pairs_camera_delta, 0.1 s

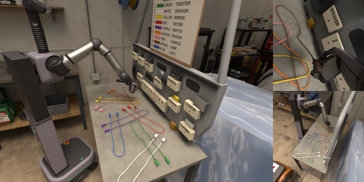R -25 13 1196, 9 92 39, 68 -34 65, 4, tips 16 27 91, 15 49 92, 5 38 53, -8 35 47. Base. Camera 673, 3 -88 -48

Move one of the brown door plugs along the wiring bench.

position x=-21 y=-26 z=+33 rotation rx=+0.2 ry=-9.4 rz=-5.6 grip=-4 thumb thumb_x=+2 thumb_y=+22 thumb_z=-15 index index_x=+5 index_y=-21 index_z=-17 middle middle_x=+0 middle_y=+0 middle_z=+0 ring ring_x=+0 ring_y=-1 ring_z=+1 | base forward=+0 left=+0 turn_left=+0.0
